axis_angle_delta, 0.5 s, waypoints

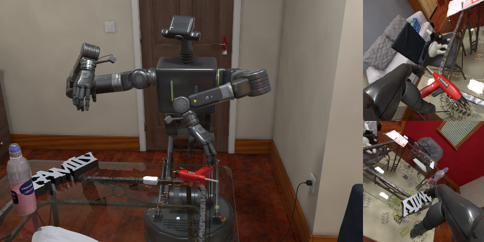R 366 -386 252, 0 0 -100, 100 0 0, 96, tips 15 -12 123, 21 106 124, 4 106 125, -13 107 122, -28 104 102. L 489 78 69, 0 0 -100, -61 -79 0, 88, tips 15 4 124, 24 -98 125, 6 -99 125, -10 -40 66, -21 -39 59. Camera 1723 112 685, -93 -8 -35, -8 100 -1

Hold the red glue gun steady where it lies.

right position: -0.1 0.0 0.1; rotation: -0.60 -0.77 0.23 0.1
left position: 0.0 0.0 -0.3; rotation: -0.08 -0.24 0.97 1.7; gripper: 8.8; thumb: 0.0 0.0 0.0; index: 0.0 0.0 0.0; middle: 0.0 0.0 0.0; ring: 0.0 0.0 0.0; little: 0.0 0.0 0.0
